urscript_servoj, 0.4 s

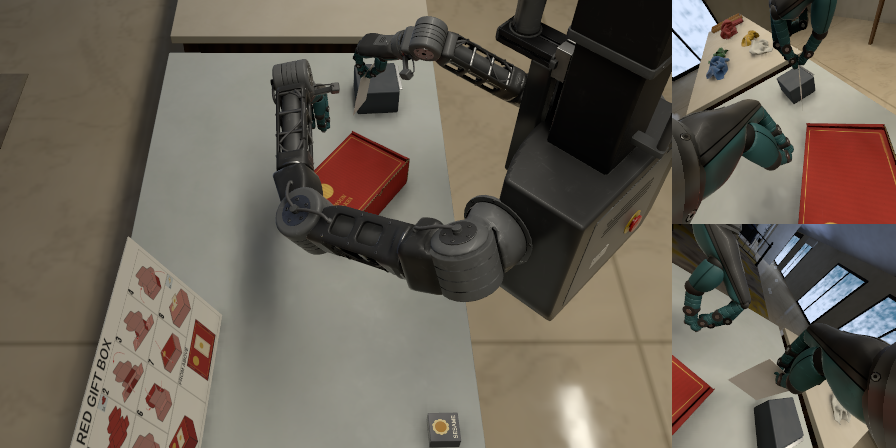R joints 36 29 -31 108 19 -76 17, 632 -181 237, 29 -12 -95, 93 29 24, 0, tips 15 40 123, 24 51 125, 7 52 124, -10 43 56. L joints 65 12 -60 64 72 -70 -4, 622 -29 178, -24 -4 -97, -63 76 12, 0, tips 14 -39 124, 21 -48 125, 4 -49 125, -13 -51 122. Torso joints 366. Base. Camera -315 910 1416, 44 -46 -77, -72 -70 1
servoj([0.6272, 0.5101, -0.5324, 1.8807, 0.3399, -1.3250, 0.3007]) # right
rq_move(255) # right
set_thumb([0.015, 0.040, 0.123]) # right
set_index([0.024, 0.051, 0.125]) # right
set_middle([0.007, 0.052, 0.124]) # right
set_ring([-0.010, 0.043, 0.056]) # right
servoj([1.1378, 0.2096, -1.0542, 1.1211, 1.2507, -1.2251, -0.0656]) # left
rq_move(255) # left
set_thumb([0.014, -0.039, 0.124]) # left
set_index([0.021, -0.048, 0.125]) # left
set_middle([0.004, -0.049, 0.125]) # left
set_ring([-0.013, -0.051, 0.122]) # left
set_torso([0.366])
set_base([0.000, 0.000, 0.0000])

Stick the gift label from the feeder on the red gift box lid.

servoj([0.3682, 0.4255, -0.7369, 2.1469, -0.3770, -1.2378, 0.7243]) # right
set_thumb([0.016, 0.050, 0.120]) # right
set_index([0.022, 0.045, 0.122]) # right
set_middle([0.006, 0.046, 0.121]) # right
servoj([1.1378, 0.2085, -1.0541, 1.1193, 1.2505, -1.2237, -0.0665]) # left
set_thumb([0.014, -0.043, 0.122]) # left
set_index([0.021, -0.050, 0.125]) # left
set_ring([-0.013, -0.051, 0.121]) # left
